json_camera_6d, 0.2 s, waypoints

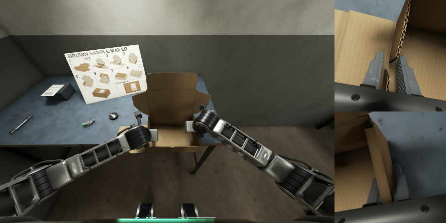R 135 100 579, 0 33 94, 100 -1 1, 9. L -95 114 556, -1 16 99, 100 -2 1, 22. Base. Head 0 49. Camera 519, 0 -66 -75
{"right": {"position": [0.135, 0.100, 0.579], "rotation": [-0.009, -0.945, 0.327, 1.000, -0.007, 0.006], "gripper": 0.009}, "left": {"position": [-0.095, 0.114, 0.556], "rotation": [-0.021, -0.987, 0.160, 1.000, -0.019, 0.014], "gripper": 0.022}, "base": [0.000, 0.000, 0.000], "head": [-0.001, 0.849]}

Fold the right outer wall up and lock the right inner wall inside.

{"right": {"position": [0.135, 0.114, 0.597], "rotation": [-0.009, -0.948, 0.320, 1.000, -0.006, 0.009], "gripper": 0.008}, "left": {"position": [-0.095, 0.118, 0.562], "rotation": [-0.019, -0.988, 0.150, 1.000, -0.017, 0.017], "gripper": 0.022}, "base": [0.000, 0.000, 0.000], "head": [0.001, 0.849]}
